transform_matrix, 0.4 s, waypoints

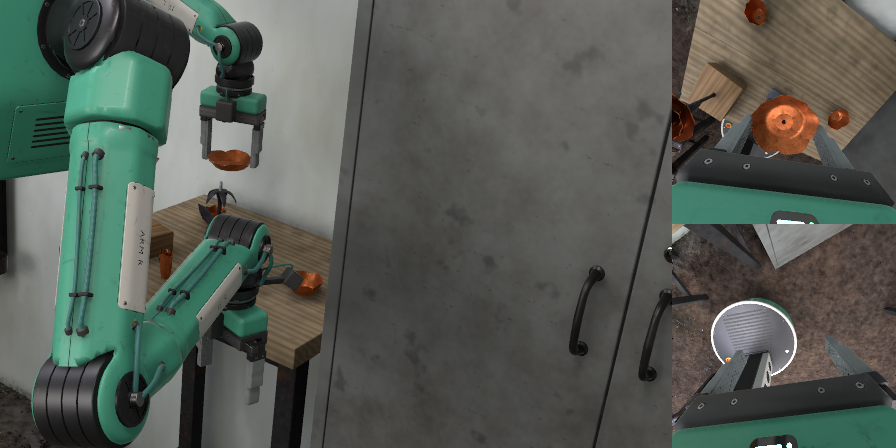R 249 -246 54, 0 0 -100, 0 -100 0, 110. L 520 170 216, 1 0 -100, 57 -82 1, 83. Camera -494 -1278 819, 62 69 -38, 77 -63 10
right matrix: 1.000 0.001 -0.003 0.249 0.001 -1.000 -0.002 -0.246 -0.003 0.002 -1.000 0.054; gripper: 0.110
left matrix: 0.824 0.566 0.011 0.520 0.566 -0.825 -0.002 0.170 0.008 0.008 -1.000 0.216; gripper: 0.083

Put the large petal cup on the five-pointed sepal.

right matrix: 1.000 -0.001 -0.003 0.248 -0.001 -1.000 -0.001 -0.246 -0.003 0.001 -1.000 0.054
left matrix: 0.825 0.565 0.011 0.512 0.565 -0.825 -0.003 0.164 0.008 0.008 -1.000 0.216; gripper: 0.073
